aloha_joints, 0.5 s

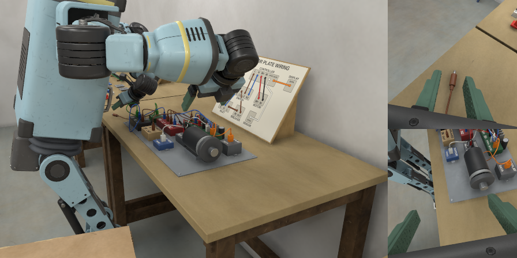R joints 98 111 -86 106 -44 91 -96, 242 -487 256, 0 70 -72, 100 0 0, 100. L joints 96 21 -127 117 99 -102 41, 208 239 56, -40 72 -57, 87 49 0, 33. Torso joints 485. Base. Camera -190 -1262 518, 43 83 -35, 89 -46 0
[1.679, 0.359, -2.208, 2.050, 1.720, -1.779, 0.709, 0.30, 1.717, 1.942, -1.501, 1.848, -0.771, 1.596, -1.672, 0.91, 0.485, 0.000, 0.000, 0.000]

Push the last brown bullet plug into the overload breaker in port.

[1.642, 0.359, -2.238, 2.021, 1.668, -1.754, 0.702, 0.30, 1.719, 1.944, -1.499, 1.850, -0.769, 1.598, -1.672, 0.91, 0.485, 0.000, 0.000, 0.000]
